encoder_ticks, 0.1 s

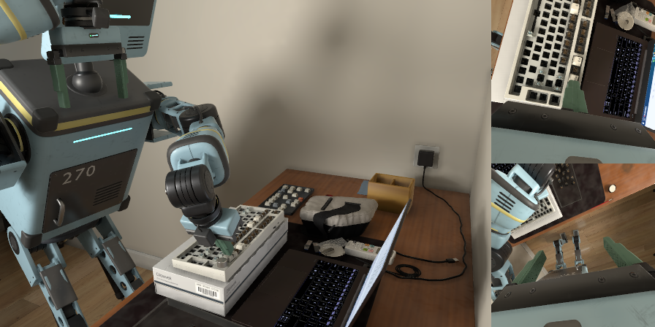R joints 157 32 -78 95 -53 115 -105, 400 -149 1216, 1 0 -100, 0 -100 0, 110. L joints 123 -14 -105 43 -91 108 157, 571 7 880, -5 50 -87, 98 19 6, 0. Torso joints 361. Base. Camera 1073 -561 1319, -59 75 -31, 79 61 -2
3837,2413,1160,3130,1445,3359,853,110,3450,1883,851,2541,1014,3273,3833,0,361,0,0,2048

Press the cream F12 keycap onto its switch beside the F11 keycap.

3837,2413,1160,3130,1445,3359,853,110,3446,1883,849,2539,1012,3270,3833,0,361,0,0,2048
